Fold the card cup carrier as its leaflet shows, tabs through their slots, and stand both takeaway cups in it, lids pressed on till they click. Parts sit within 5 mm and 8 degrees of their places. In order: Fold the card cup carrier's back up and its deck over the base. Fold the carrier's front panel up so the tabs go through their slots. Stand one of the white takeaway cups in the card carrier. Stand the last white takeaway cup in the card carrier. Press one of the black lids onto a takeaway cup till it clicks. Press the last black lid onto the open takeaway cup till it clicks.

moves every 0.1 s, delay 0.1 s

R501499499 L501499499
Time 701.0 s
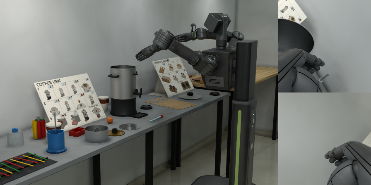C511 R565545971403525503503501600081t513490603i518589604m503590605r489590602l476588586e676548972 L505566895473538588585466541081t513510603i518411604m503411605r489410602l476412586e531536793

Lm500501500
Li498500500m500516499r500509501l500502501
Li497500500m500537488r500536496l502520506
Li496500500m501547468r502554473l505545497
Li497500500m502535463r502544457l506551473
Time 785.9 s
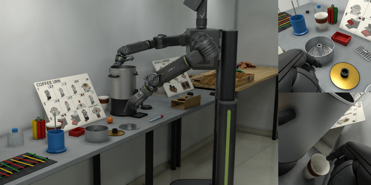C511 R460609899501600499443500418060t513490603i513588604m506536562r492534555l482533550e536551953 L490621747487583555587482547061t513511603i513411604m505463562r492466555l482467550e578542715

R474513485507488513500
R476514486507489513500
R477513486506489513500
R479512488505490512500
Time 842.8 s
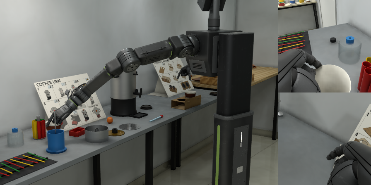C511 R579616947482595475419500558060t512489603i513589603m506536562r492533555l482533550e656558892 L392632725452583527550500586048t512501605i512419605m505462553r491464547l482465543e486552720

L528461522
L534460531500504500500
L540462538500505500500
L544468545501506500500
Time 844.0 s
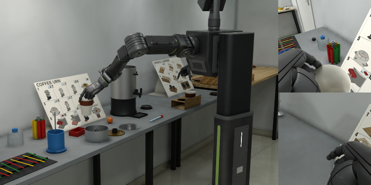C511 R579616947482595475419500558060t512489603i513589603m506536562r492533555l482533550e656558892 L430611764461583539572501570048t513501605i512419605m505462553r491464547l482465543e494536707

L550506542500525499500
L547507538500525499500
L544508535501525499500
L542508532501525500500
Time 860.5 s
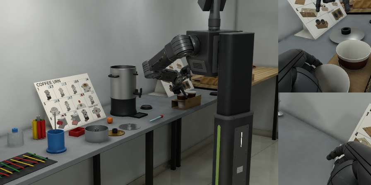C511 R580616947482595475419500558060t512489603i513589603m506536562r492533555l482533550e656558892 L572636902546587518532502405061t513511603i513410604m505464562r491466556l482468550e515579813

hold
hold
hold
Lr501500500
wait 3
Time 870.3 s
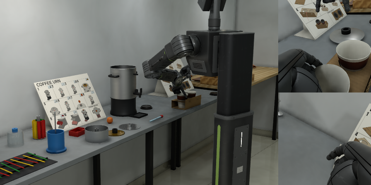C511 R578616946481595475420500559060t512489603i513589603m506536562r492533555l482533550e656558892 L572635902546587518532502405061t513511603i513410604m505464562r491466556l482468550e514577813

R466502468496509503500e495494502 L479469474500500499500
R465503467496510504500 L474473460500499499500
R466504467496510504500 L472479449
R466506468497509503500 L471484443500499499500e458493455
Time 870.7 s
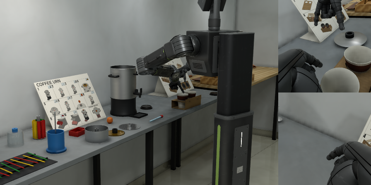C511 R567618936475593473426500568060t512489603i513589603m506536562r492533555l482533550e654556892 L565626893547587518533503406061t513511603i513410604m505464562r491466556l482468550e501573804

R467507468497509503500 L471487440e460492451
R467509469497509504500 L470489440499499498500e463491448
R468511469497509504500 L469491440e466491444
R469513470497509504500 L467494440499499498500e470490441
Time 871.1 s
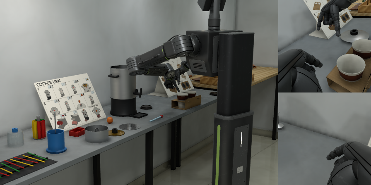C511 R557620927470591473433500574060t512489603i513589603m506536562r492533555l482533550e651555893 L556622877547586519534503406061t513511603i513410604m505464562r491466556l482468550e491572792

R469514470497509504500 L466496440e474488437
R470516471497509504500 L466498441500499499500e478486435
R471518472498509504500 L466499441500499499500
R472521473498508503500 L465500442500499499500
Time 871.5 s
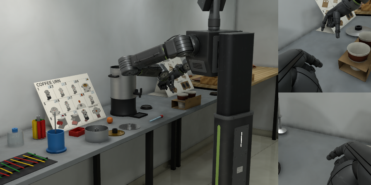C511 R545625917463589473441500581060t512489603i513589603m506536562r492533555l482533550e644562893 L543620855548585520535502407061t513511603i513410604m505464562r491466556l482468550e481567766

R473522475498508503500 L465500442499499498500
R475523476498508503500 L465500442
R476524477498507503500 L465500441
R478524478499507503500 L465500441500499499500
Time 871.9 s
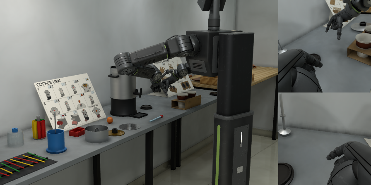C511 R536633909458587474449501586060t512489603i513589603m506536562r492533555l482533550e637573889 L532620837549585520537501407061t513511603i513410604m505464562r491466556l482468550e479560743

R479523479499506503500 L465500442500499499500
R481522480499506503500 L465500442500499499500
R482521482499506503500 L468500446500499499500
R488515488 L477500461500499499500
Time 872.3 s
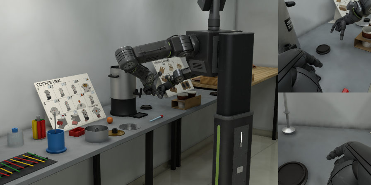C511 R528641902453585476455500589060t512489603i513589603m506536562r492533555l482533550e631582884 L520620817550584521538500407061t513511603i513410604m505464562r491466556l482468550e485549721

hold
hold
hold
hold
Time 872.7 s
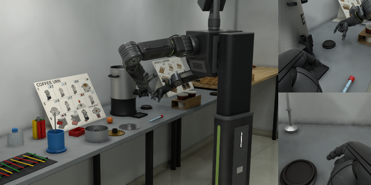C511 R526644900452584477457500590060t512489603i513589603m506536562r492533555l482533550e629584882 L515620810550584521538501408061t513511603i513410604m505464562r491466556l482468550e488547716

R501499499
hold
hold
hold
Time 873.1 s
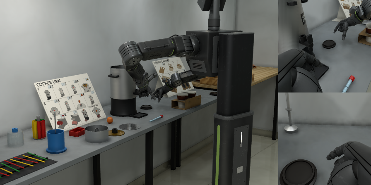C511 R526644900452584477457500590060t512489603i513589603m506536562r492533555l482533550e629584882 L515620810550584521538500408061t513511603i513410604m505464562r491466556l482468550e488547716

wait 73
R499500499
R490506499
R479513498
R471519497
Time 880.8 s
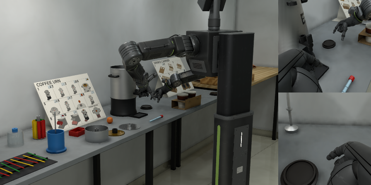C511 R523645900452584477457500590060t512489603i513589603m506536562r492533555l482533550e626585881 L515620810550584521538500408061t513511603i513410604m505464562r491466556l482468550e488547716

R469521496e460506484
R475519496
R482517496
R489515497
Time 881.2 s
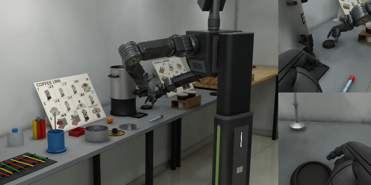C511 R514652899452584476457500590060t512489603i513589603m506536562r492533555l482533550e616587877 L515620810550584521538500408061t513511603i513410604m505464562r491466556l482468550e488547716

R493514497
R496509497
R499505498
hold
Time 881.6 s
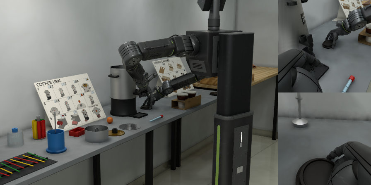C511 R511656898452584477457500590060t512489603i513589603m506536562r492533555l482533550e611588874 L515620810550584521538500408061t513511603i513410604m505464562r491466556l482468550e488547716

Rt500502501i500492502
Rt500508501i500485502
Rt500512501i500484502
Rt500509501i499495501
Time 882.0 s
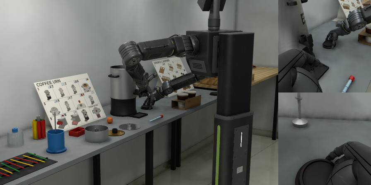C511 R511656898451584477457500590056t513491603i513583604m506536562r492533555l482533550e611589873 L515620810550584521538500408061t513511603i513410604m505464562r491466556l482468550e488547716

Rt500506503i499493502
Rt500508503i500489502m500500498r500500498l501500498
Ri500487502m500500497
Rt500510502i500485502r500500497
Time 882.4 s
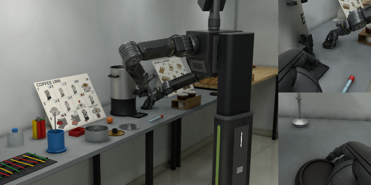C511 R511656898451584477457500590055t513493604i513584605m506536561r492533554l482533549e611589873 L515620810550584521538500408061t513511603i513410604m505464562r491466556l482468550e488547716

Rt499511503m500500497l500500498
hold
Rm500500497r500500498l500500498
hold
hold
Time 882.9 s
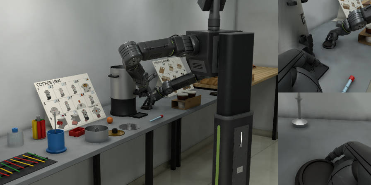C511 R511656898451584477457500590054t513493604i513583605m506536557r492533552l482533546e611589873 L515620810550584521538500408061t513511603i513410604m505464562r491466556l482468550e488547716

R501495499m500500498r500500498l501501498
R503489500
R510480503500497500500
R518473507500494500500t500512502m500501498r500501498l500501499
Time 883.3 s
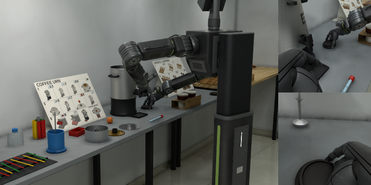C511 R512654898452584477457500590054t512492604i513582605m506536554r492533549l482534544e613588875 L515620810550584521538500408061t513511603i513410604m505464562r491466556l482468550e488547716

R527467509500491501500
R534463511499489501500e538468532
R541460513499487500500e542460533
R545457514499486500500e544452532
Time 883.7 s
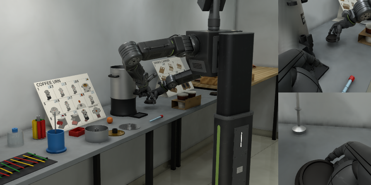C511 R520644901454584473449499586055t512492604i513582605m506537553r492534548l482535543e625579885 L515620810550584521538500408061t513511603i513410604m505464562r491466556l482468550e488547716

R550458514500486500500t501512503r500501499e545448528
R552459514500486500500e544445523
R556463513499486500500e543445517
R558467511499488500500e543446511
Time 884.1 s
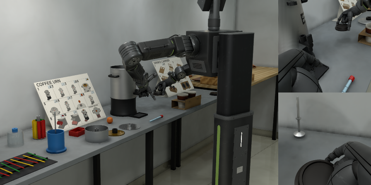C511 R534632905458585467437499578055t512492604i513582605m506537553r492535547l482535543e636567891 L515620810550584521538500408061t513511603i513410604m505464562r491466556l482468550e488547716

R561472510499490500500t500513503i500488501r499501500e544453505
R563478508499491500500e551467497
R565486507499492500500 L501499499
R565493507500491500500
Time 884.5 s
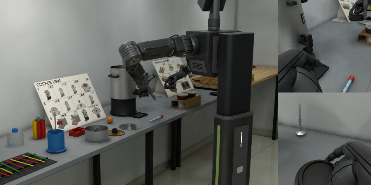C511 R553622909463584462428500570055t512492604i513582605m506537553r491536547l482535543e651552894 L515620810550584521538500408061t513511603i513410604m505464562r491466556l482468550e488547716

R563501507500491500500
R559506507500490500500
R553510508500490501500
R546511507500490501500
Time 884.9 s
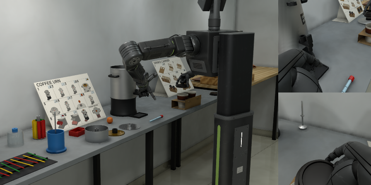C511 R576622911467584458421500562055t512492604i513582605m506537553r491536547l482535543e671555887 L515620810550584521538500408061t513511603i513410604m505464562r491466556l482468550e488547716

R531509505
R517505502500496500500
hold
hold
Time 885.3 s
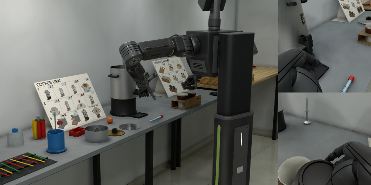C511 R586625913470584455417500556055t512492604i513582605m506537553r491536547l482535543e675557884 L515620810550584521538500408061t513511603i513410604m505464562r491466556l482468550e488547716

hold
hold
R488501490
R476503482501500499500
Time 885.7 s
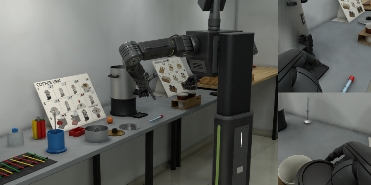C511 R586625913470584455417500555055t512492604i513582605m506537553r491536547l482535543e675557884 L515620810550584521538500408061t513511603i513410604m505464562r491466556l482468550e488547716

R466504475502500499500e480497511
R464505473e477496512
R471509478502500499500
R481514484
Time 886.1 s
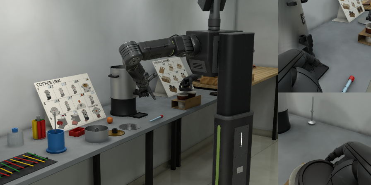C511 R576627906471585456417500555055t512492604i513582605m506537553r491536547l482535543e670556887 L515620810550584521538500408061t513511603i513410604m505464562r491466556l482468550e488547716

R490514491
R496511496
R499508499
R500506499
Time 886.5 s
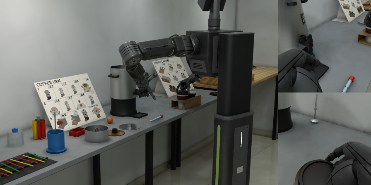C511 R572631903472586457417500555055t512492604i513582605m506537553r491536547l482535543e665558889 L515620810550584521538500408061t513511603i513410604m505464562r491466556l482468550e488547716

R501505499
R501503499
hold
hold
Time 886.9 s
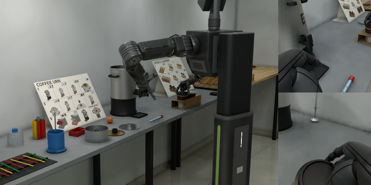C511 R572633903472586457417500555055t512492604i513582605m506537553r491536547l482535543e665559889 L515620810550584521538500408061t513511603i513410604m505464562r491466556l482468550e488547716

R501504499
R501507499
R501509499
R501511499t498513503
R501512499
